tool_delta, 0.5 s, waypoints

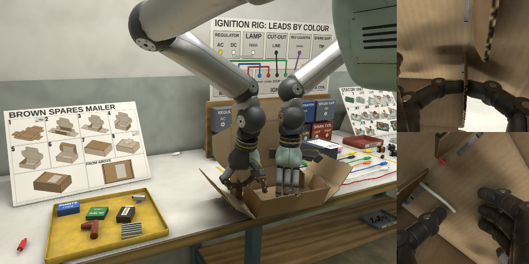R 274 397 801, 0 100 0, -28 0 -96, 38, tips 0 -29 143, 23 27 145, 0 27 145, -23 27 145. L 118 374 766, -8 97 24, -95 0 -31, 0, tips 0 11 128, 23 -80 145, 0 -5 130, -23 -85 143. Base. Camera 416, 0 25 97, 100 1 0

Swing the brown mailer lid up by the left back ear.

R503499514500501501505t500498501i500503502m500503502r500502501 L501500507500501500500t500486492i500500500m500523482r500495497 B500500500
